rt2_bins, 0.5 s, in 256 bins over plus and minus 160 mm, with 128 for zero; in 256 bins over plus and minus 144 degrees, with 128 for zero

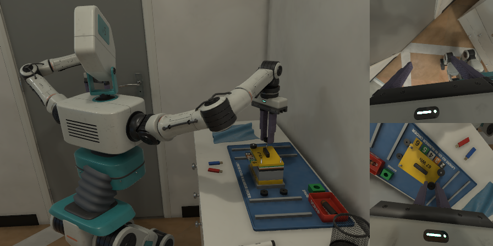R 287 -590 138, 0 0 -100, 47 89 0, 25. L 334 338 157, 0 0 -100, 0 -100 0, 128. Base. Camera -716 -867 610, 79 50 -37, 52 -85 -6

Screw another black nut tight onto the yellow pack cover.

0 128 128 122 128 128 128 222 128 128 128 128 128 128 0 128 128 128
